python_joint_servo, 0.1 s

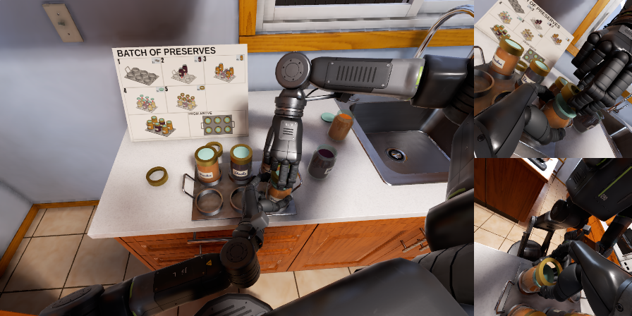R joints 97 58 -104 106 128 -90 -105, 322 -244 140, 0 1 -100, -87 50 0, 54, tips 15 11 125, 24 81 125, 6 80 125, -10 42 56, -22 41 51. L joints 32 4 -89 103 -37 -59 153, 323 -238 69, 23 -93 -27, -97 -24 0, 59, tips 15 -10 124, 24 -84 125, 6 -84 125, -10 -43 56, -22 -42 51. Torso joints 389. Base. Head -20 50. Camera 64 -29 567, 61 -22 -76, -34 -94 0
right.servo_j([1.700, 1.005, -1.815, 1.845, 2.230, -1.578, -1.837])
right.gripper.move(0.054)
right.move_thumb(0.015, 0.011, 0.125)
right.move_index(0.024, 0.081, 0.125)
right.move_middle(0.006, 0.080, 0.125)
right.move_ring(-0.010, 0.042, 0.056)
right.move_little(-0.022, 0.041, 0.051)
left.servo_j([0.565, 0.071, -1.556, 1.801, -0.653, -1.036, 2.666])
left.gripper.move(0.059)
left.move_thumb(0.015, -0.010, 0.124)
left.move_index(0.024, -0.084, 0.125)
left.move_middle(0.006, -0.084, 0.125)
left.move_ring(-0.010, -0.043, 0.056)
left.move_little(-0.022, -0.042, 0.051)
torso.move(0.389)
base.move(0.000, 0.000, 0.000)
head.move(-0.351, 0.868)

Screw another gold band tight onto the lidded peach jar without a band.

right.servo_j([1.705, 0.875, -1.820, 1.829, 2.159, -1.768, -2.140])
right.gripper.move(0.040)
right.move_thumb(0.018, 0.046, 0.117)
right.move_index(0.022, 0.062, 0.123)
right.move_middle(0.006, 0.061, 0.120)
right.move_ring(-0.010, 0.042, 0.057)
left.servo_j([0.567, 0.069, -1.556, 1.803, -0.649, -1.039, 2.661])
left.gripper.move(0.045)
left.move_thumb(0.017, -0.046, 0.116)
left.move_index(0.023, -0.064, 0.122)
left.move_middle(0.006, -0.067, 0.121)
left.move_little(-0.021, -0.042, 0.051)
torso.move(0.387)
